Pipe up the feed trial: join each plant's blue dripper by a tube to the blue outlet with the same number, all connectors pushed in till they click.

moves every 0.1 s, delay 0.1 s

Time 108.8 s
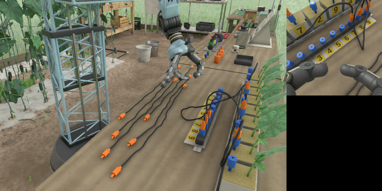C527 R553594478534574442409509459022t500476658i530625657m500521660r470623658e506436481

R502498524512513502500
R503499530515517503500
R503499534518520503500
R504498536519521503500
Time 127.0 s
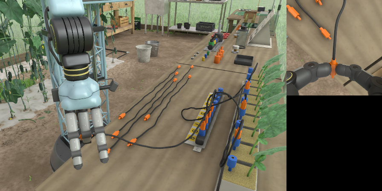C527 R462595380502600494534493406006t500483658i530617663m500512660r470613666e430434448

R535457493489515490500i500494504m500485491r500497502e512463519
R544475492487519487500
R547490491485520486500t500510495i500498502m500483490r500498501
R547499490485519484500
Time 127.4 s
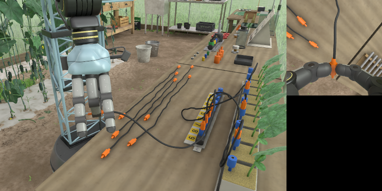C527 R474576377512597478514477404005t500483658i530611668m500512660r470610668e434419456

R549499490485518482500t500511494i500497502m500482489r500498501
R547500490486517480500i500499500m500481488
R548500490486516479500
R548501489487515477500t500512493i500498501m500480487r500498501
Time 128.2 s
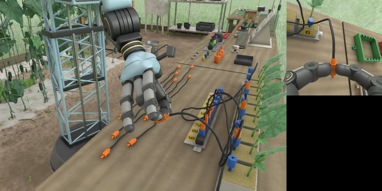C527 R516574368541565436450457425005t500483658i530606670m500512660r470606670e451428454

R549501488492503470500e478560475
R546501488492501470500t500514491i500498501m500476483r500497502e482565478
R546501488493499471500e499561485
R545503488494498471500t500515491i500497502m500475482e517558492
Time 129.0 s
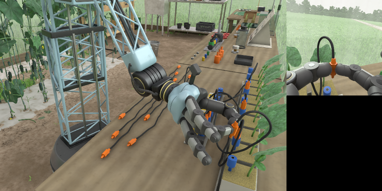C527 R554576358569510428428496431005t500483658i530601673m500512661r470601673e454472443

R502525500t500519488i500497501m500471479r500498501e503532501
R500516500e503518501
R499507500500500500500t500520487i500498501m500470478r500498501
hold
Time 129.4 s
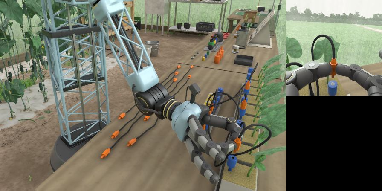C527 R556586358570505429429500430005t500484658i530598674m500512661r470599674e457486444

Rt500520486i500498501m500468476r500498501
hold
Rt500521486i500498501r500498501
hold
R500501501
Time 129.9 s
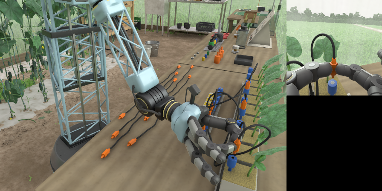C527 R556586358570505429429500430004t500484658i530596676m500512661r470596676e457486444

R500504501
R501506501
R501506500
R500506500
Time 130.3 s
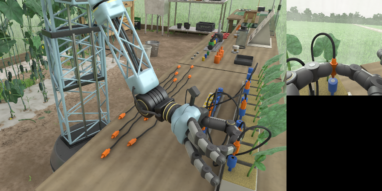C527 R556588358570505429429500430004t500484658i530596676m500512661r470596676e457487444

R500506500
R500507501
R500508501
R500510500
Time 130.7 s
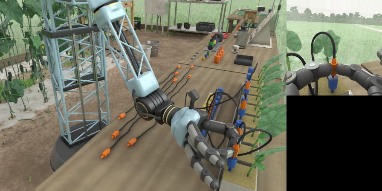C527 R556590358570505429429500430004t500484658i530595676m500512661r470596676e457489444

R500512500
R500514500
R500518500
R500519500
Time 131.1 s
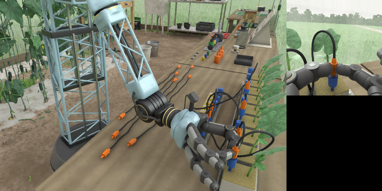C527 R556591358570504429429500430004t500484658i530595676m500512661r470596676e457492444

R501515500
hold
hold
R501508500t500519488i500501499m500470478r500501499
R500502501t500509494i500512494m500483488r500512494
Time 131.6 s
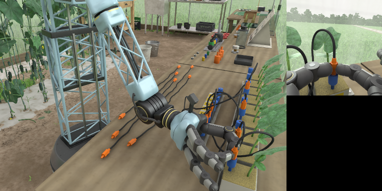C527 R556592358570504429429500430004t500484658i530595676m500512661r470596676e458493445

R500500501t500496499i500520488m500503497r500523486
Rt500490501i500522486m500511499r500521487
Rt500489501i500518487m500513499r500516489
R499499501t500489500r500510492
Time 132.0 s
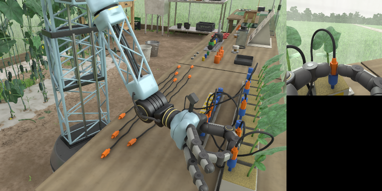C527 R556592358570505429429500430015t500479658i530616663m500518659r470617663e457492444

R492494509t500492499i500506495m500504500
R483488518501500501500m500500501
R473484526506500506500t500498500i500501499e464461490
R468483531511500510500t500502500
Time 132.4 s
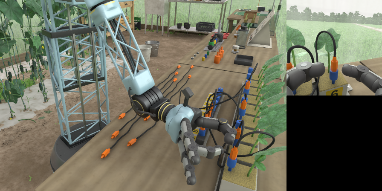C527 R552590363570507429428500430030t500470657i530625657m500524660r470624658e455487443

R464480535514500514500t500503501e430450492
R463479539517499517500t500503501e423450497
R460480543518497520500e429443504
R462482545515493523500e457437511
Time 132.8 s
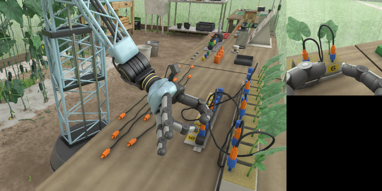C527 R536583378564536432428499431027t500473658i530625657m500524660r470624658e431467440

R474491540509489525500t500501500e488441513
R483499533502485525500e515446514
R487503527498482525500e534452515
R489505525497481525500e544455518
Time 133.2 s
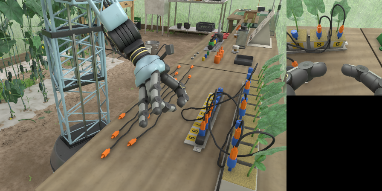C527 R525581394557561445443482420027t500474658i530625657m500524660r470624658e424444445

R490505526497481524500
R489505526497481523500
R489505525498480522500
R489505525498479522500
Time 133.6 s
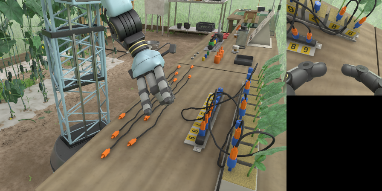C527 R520584405549576456475464410027t500474658i530625657m500524660r470624658e440428452

R489505526499478522500
R490505527500477521500
R490505526500477520500
R489506526501476519500
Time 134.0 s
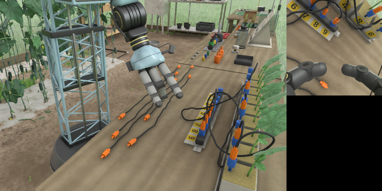C527 R516586416537587468516460409026t500474658i530625657m500524660r470624658e456418460

R489506527502476518500
R488506527503475517500
R488506527503475516500
R488507527504474515500
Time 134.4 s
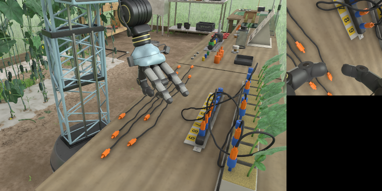C527 R510589427524595481555471422026t500474658i530625657m500524660r470624658e466414467

R490509528505474514500
R489514528506474513500
R490523525506477511500
R493535517505484508500
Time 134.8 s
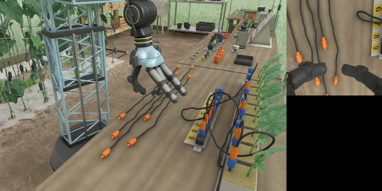C527 R505594439510599494584488447026t500474658i530625657m500524660r470624658e470415468

R496541509503491504500
R498536504
R499524502
R500511500499500500500
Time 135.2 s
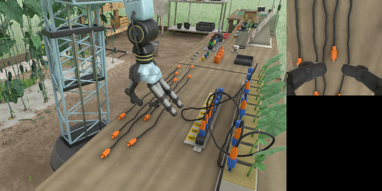C527 R504609442505600498590495457026t500474658i530625657m500524660r470624658e476427463

hold
hold
hold
hold
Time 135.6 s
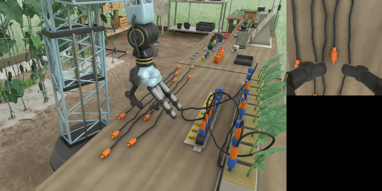C527 R504611442505600497590495457026t500474658i530625657m500524660r470624658e478430463

R502506502
R504513504
R504518504
R504519503
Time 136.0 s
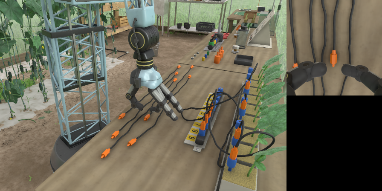C527 R505614443505600498590495457026t500474658i530625657m500524660r470624658e480432463

R502516502500500500500
R500513501t500502500m500498500
R500509500t500505500m500495500
R500507500m500495500
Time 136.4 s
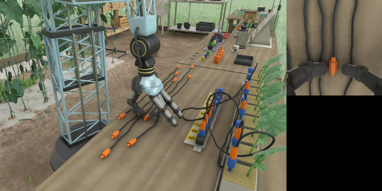C527 R505620444504600498590495457025t500475658i530625657m500523660r470624658e483438462

Rt500504500m500495500
Rt500503500m500495500
Rt500503500m500495500
Rt500504500m500495500
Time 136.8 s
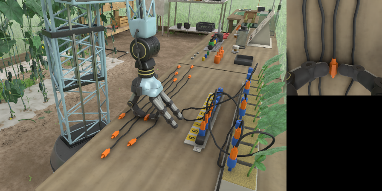C527 R505621444504600498590495457014t500479658i530625657m500517660r470624658e483440462

Rt500504500m500495500
Rt500505500m500495500
Rt500505499m500498499
Rt500503498i500498502m500494497r500499500
Rt500503497i500496504m500493496r500498501
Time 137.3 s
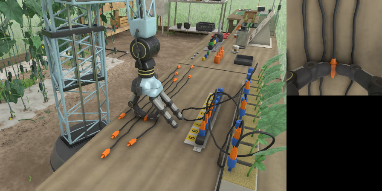C527 R505621444504600498590495457006t500482659i530625657m500512661r470624658e483440462

R500500500t500503497i500495504r500498501
R500498500m500492496r500501499
R500496500t500504498i500498502r500503498
R500494500t500505497i500496503m500491495r500503498
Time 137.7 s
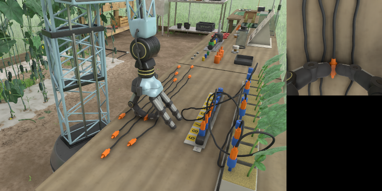C527 R505621444504600498590495457006t500482658i530619661m500512661r470617664e483439462

R500490501
R500484501t500506497i500498502m500490495
R500477500i500497502m500489494r500499500
R500470499
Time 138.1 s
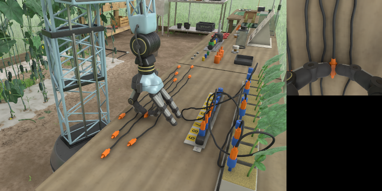C527 R505617444505600498590495457006t500482658i530616664m500512661r470618663e482436463

R501460499500502499500t500507496i500499501m500488493
R503451500500504497500t500508496i500498501m500487493r500503498
R510448501499511492500i500498501m500486492r500504497
R517454502499517488500t500509495i500499500m500485491
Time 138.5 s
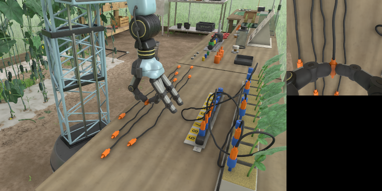C527 R506601444506600497589493455006t500482658i530614666m500512661r470613667e476422467

R522472502499521485500t500510495i500498501r500502498
R524489502498523483500m500484490r500501499
R524498502498524482500
R525499502498524481500t500511494i500497502m500482489
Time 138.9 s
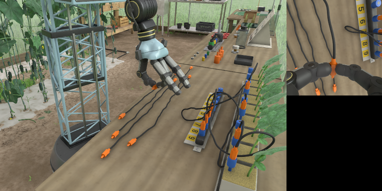C527 R515588445524597490569476432005t500483658i530611667m500512661r470613667e468411470

R525499503498524481500e499511491
R525500503498524481500t500511493i500497502m500481488r500502498e501515490
R526500503499523480500e499520487
R525500503499523480500t500512493i500498501m500480487r500502498e497525484
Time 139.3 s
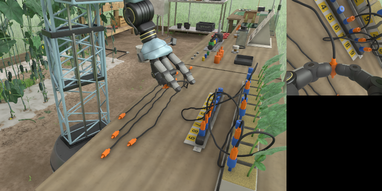C527 R526587445543587476534460415005t500483658i530608669m500512661r470612667e468415467

R526500503499522479500i500498501m500479486e497530481
R526501503499522479500t500513492i500498501r500504497
R527501503498521478500i500498501m500478485
R527500503498520477500
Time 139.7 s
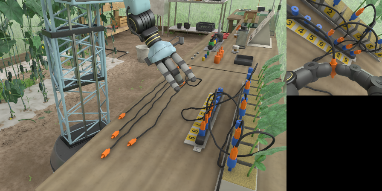C527 R537587446555573459493456411005t500483658i530606670m500512661r470608670e468426460

R528500504498519476500t500514491i500498501m500476484r500504497
R529501503498518475500
R529502503497517474500t500515491i500498502m500475483r500503498
R530501503496516473500
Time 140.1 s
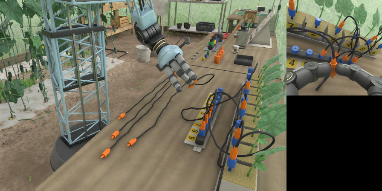C527 R549586447562553442455463419005t500483658i530604671m500511661r470609670e469446453

R531501504496514473500t500516490i500497502m500474481
R532502504495512472500
R530508503495511473500t500517489m500473480r500499500
R528515503495509475500i500498501m500472479e527568513
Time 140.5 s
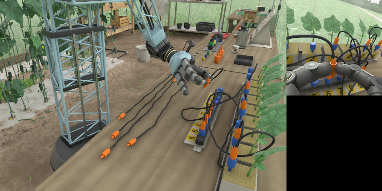C527 R562585448563526427429482432005t500483658i530602673m500511661r470611668e473473450

R520525503495506481500
R512532503497503489500t500518488i500497501m500471478r500503498
R503532501
R500526501499500499500t500520487i500498501m500469477r500504497
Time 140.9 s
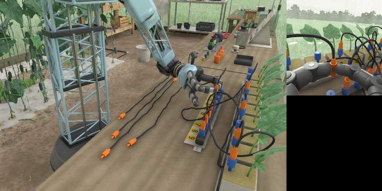C527 R570594449559506420420499441005t500483658i530599674m500511661r470605672e482497454

R500516501
Ri500498501m500468476
hold
hold
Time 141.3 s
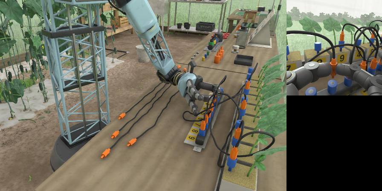C527 R570601449559504420420499441005t500483658i530597675m500512661r470603673e483504456

hold
Rt500521486i500498501m500467475r500505497
hold
R500501500
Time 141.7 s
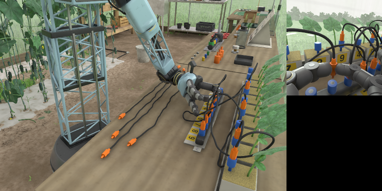C527 R570601449559505420420499440004t500483658i530596676m500511661r470603673e483503456

R500503501
R500505501
R500506501
R500505501
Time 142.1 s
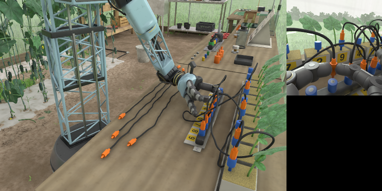C527 R570602449559505420420499440004t500484658i530595676m500511662r470607671e483504457

R500505500
R500506500
R500508500
R500509501
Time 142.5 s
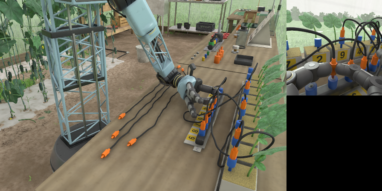C527 R570604449559504420420500441004t500484658i530595676m500512662r470608671e483506457

R500512500
R500514500
R500516500
R500518500
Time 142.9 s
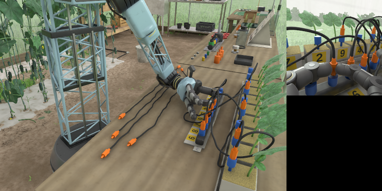C527 R570606449559504420420500441004t500484658i530595676m500512662r470608671e484508458

hold
hold
hold
hold
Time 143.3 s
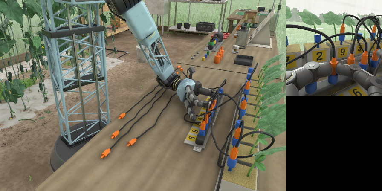C527 R570607449559503420420500441004t500484658i530595676m500512661r470608671e484510458

hold
R500507500
R500501500t500515490i500507497m500475481r500504497
R500500500t500502497i500517491m500494492r500506496
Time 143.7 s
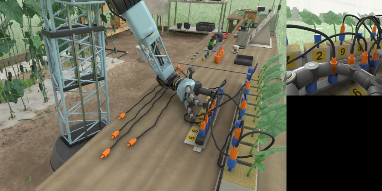C527 R570607449559504420420500441004t500484658i530595676m500512662r470608670e484509458

Rt500492499i500521488m500510498r500513490
Rt500490500i500516489m500513499
R499499502t500489501i500512491m500513501
R494492510t500491501i500505496m500506501r500505496
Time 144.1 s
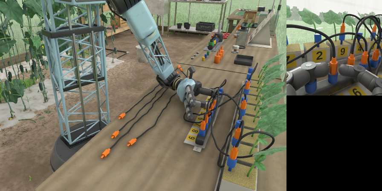C527 R570607449559505420420500441020t500477657i530616665m500521659r470618663e483509458

R486484520502500501500t500495500i500506495r500505496
R477480533509500506500t500500501i500505496m500499500r500505496
R470479541515500511500t500502500i500505496
R468479543520501515500
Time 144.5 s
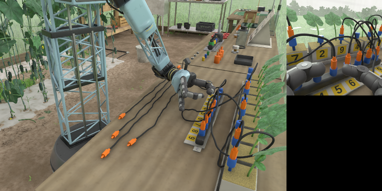C527 R563601459559515421420500440029t500472658i530622659m500524660r470623659e481503456

R471479540523501517500
R478479533525500518500t500501500
R486480529525500519500i500502498
R495486538522501520500
